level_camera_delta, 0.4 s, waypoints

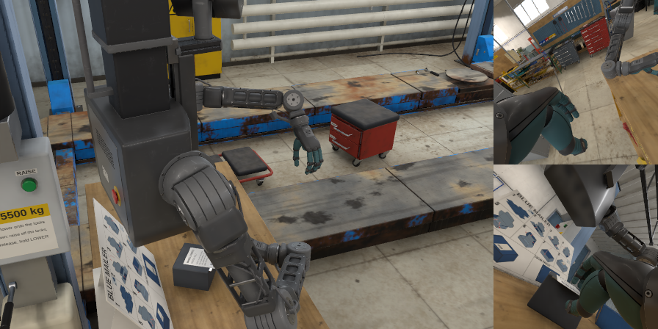R -61 982 1103, -77 61 16, -60 -79 12, 32, tips 15 23 124, 21 71 125, 4 71 126, -12 72 122. L 193 830 1399, -7 100 -5, -58 0 81, 43, tips 15 -18 124, 21 -76 126, 4 -76 126, -13 -77 122. Base. Camera 1879, 0 51 86, 100 -1 0

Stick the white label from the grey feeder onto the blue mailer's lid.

R493499501500500500495t500505500i500496500m500494500r500495500 L500500500t500500501i500500500m500500500r500501500 B500500500
